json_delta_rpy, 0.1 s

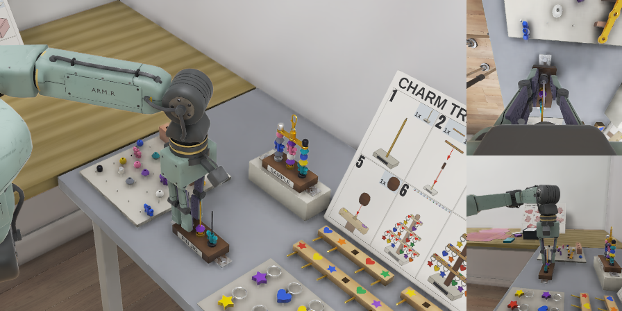R 623 -53 46, 0 0 -100, 98 -20 0, 21. Base. Camera -168 -657 935, 67 43 -61, 56 -83 2

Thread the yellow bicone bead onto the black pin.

{"arm": {"position": {"x": 0.0, "y": 0.0, "z": 4.0}, "grip": 0.25}}
